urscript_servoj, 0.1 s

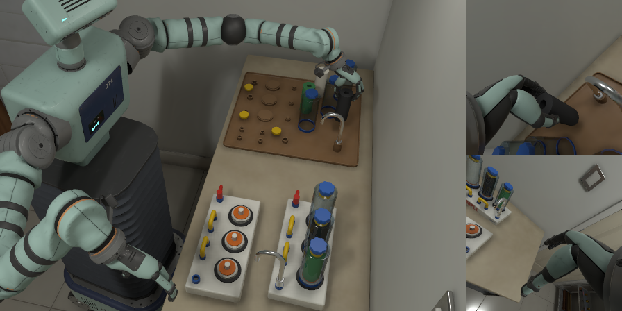R joints 38 74 10 110 114 -123 68, 471 -403 1128, 0 0 -100, 100 0 0, 81, tips 13 -10 103, 18 89 104, 3 90 105. L joints 68 60 -42 57 83 -73 39, 677 438 981, 0 0 -100, -99 -17 0, 36, tips 13 -12 104, 17 -61 105, 3 -61 105. Torso joints 242. Base. Camera 764 -700 1906, -26 62 -74, 93 38 0
servoj([0.6704, 1.2922, 0.1741, 1.9149, 1.9857, -2.1457, 1.1938]) # right
rq_move(0) # right
set_thumb([0.013, -0.010, 0.103]) # right
set_index([0.018, 0.089, 0.104]) # right
set_middle([0.003, 0.090, 0.105]) # right
servoj([1.1797, 1.0469, -0.7259, 0.9921, 1.4495, -1.2747, 0.6833]) # left
rq_move(141) # left
set_thumb([0.013, -0.012, 0.104]) # left
set_index([0.017, -0.061, 0.105]) # left
set_middle([0.003, -0.061, 0.105]) # left
set_torso([0.242])
set_base([0.000, 0.000, 0.0000])

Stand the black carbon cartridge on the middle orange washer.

servoj([1.2666, 1.0704, -0.7061, 0.9831, 1.5112, -1.4000, 0.7008]) # left
rq_move(188) # left
set_thumb([0.014, -0.029, 0.101]) # left
set_index([0.017, -0.049, 0.103]) # left
set_middle([0.004, -0.055, 0.103]) # left
set_base([0.000, 0.000, -0.0004])
